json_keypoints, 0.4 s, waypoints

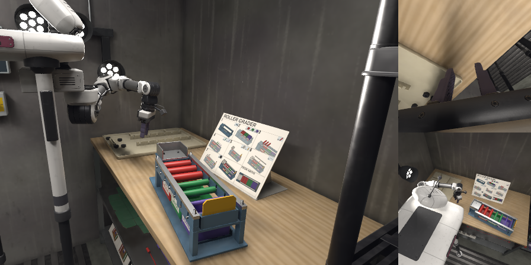R 505 -8 170, -14 11 -98, -64 -77 0, 37. Base. Camera 97 -1164 516, 51 82 -27, 85 -52 4
{"arm": {"points": [521.9, -21.3, 288.2, 523.4, 13.8, 170.0, 487.0, -29.9, 170.3]}, "base": [0.0, 0.0, 0.000]}

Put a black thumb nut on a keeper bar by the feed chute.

{"arm": {"points": [533.4, 128.0, 248.6, 524.2, 166.0, 131.7, 497.5, 115.9, 131.3]}, "base": [0.0, 0.1, 0.000]}
